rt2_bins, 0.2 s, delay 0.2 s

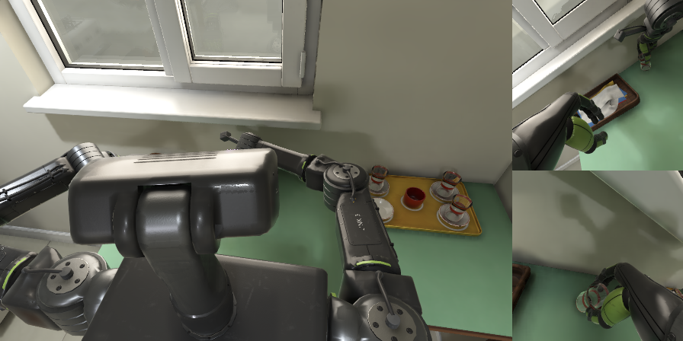R 621 38 66, 3 5 -100, 91 -42 0, 37, tips 15 19 124, 24 72 125, 7 71 125, -10 40 61, -21 40 56. L 409 318 180, 2 -12 -99, -100 5 -2, 21, tips 15 -29 124, 23 -65 126, 7 -65 125, -10 -40 66, -21 -39 60. Base. Camera -108 -97 819, 68 16 -71, 17 -98 -5

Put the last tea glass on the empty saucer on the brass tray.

0 127 127 130 128 128 128 196 128 128 128 128 128 128 128 128 128 128 129 127 128 129 127 128 128 128 128 128 128 200 128 128 128 128 128 128 128 128 128 128 128 128 128 128 128 128 128 128
